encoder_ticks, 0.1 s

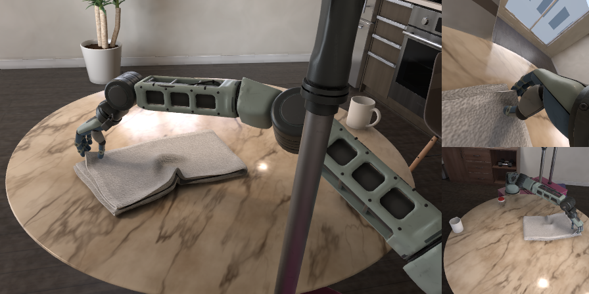R joints -66 66 58 48 -49 48 -4, 289 850 786, 0 0 -100, -31 95 0, 31, tips 12 18 104, 17 62 105, 3 62 105, -10 62 102, -23 64 92. Camera -310 122 1337, 75 43 -50, 52 -85 5
1299,2802,2703,2592,1496,2589,1997,31,12,18,104,17,62,105,3,62,105,-10,62,102,-23,64,92

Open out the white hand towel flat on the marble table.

1299,2802,2703,2592,1496,2589,1997,34,13,16,104,17,63,105,4,63,105,-10,63,102,-23,65,92
